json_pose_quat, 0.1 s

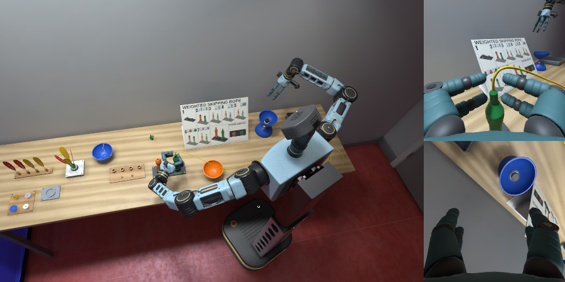R 492 -345 322, 24 10 -97, -39 92 -1, 112, tips 19 -66 131, 19 66 131, -19 66 131, -19 -66 131. L 503 353 189, 53 -85 3, -84 -53 -6, 21, tips 19 19 109, 19 -19 109, -19 -19 109, -19 19 109. Base. Camera -235 678 1541, 43 -33 -84, -56 -83 4
{"right": {"position": [0.492, -0.345, 0.322], "rotation": [0.129, -0.198, 0.971, 0.024], "gripper": 0.112, "thumb": [0.019, -0.066, 0.131], "index": [0.019, 0.066, 0.131], "middle": [-0.019, 0.066, 0.131], "ring": [-0.019, -0.066, 0.131]}, "left": {"position": [0.503, 0.353, 0.189], "rotation": [0.328, 0.599, -0.354, 0.639], "gripper": 0.021, "thumb": [0.019, 0.019, 0.109], "index": [0.019, -0.019, 0.109], "middle": [-0.019, -0.019, 0.109], "ring": [-0.019, 0.019, 0.109]}, "base": [0.000, 0.000, 0.000]}

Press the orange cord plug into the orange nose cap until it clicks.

{"right": {"index": [0.019, 0.066, 0.132]}, "left": {"position": [0.492, 0.398, 0.195], "rotation": [0.312, 0.612, -0.334, 0.646], "thumb": [0.019, 0.018, 0.109], "index": [0.019, -0.019, 0.108]}, "base": [0.000, 0.000, 0.001]}
